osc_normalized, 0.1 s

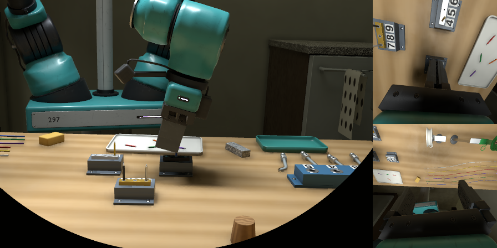R 643 -309 1145, 0 0 -100, 0 -100 0, 94. L 718 45 874, -7 -24 -97, -97 25 1, 2. Camera 1346 -107 1067, -93 27 -24, 27 96 3

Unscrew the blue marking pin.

[0.000, 0.000, 0.000, 0.000, 0.000, 0.000, -1.00, 0.016, 0.000, 0.000, -0.001, 0.004, 0.261, 1.00]
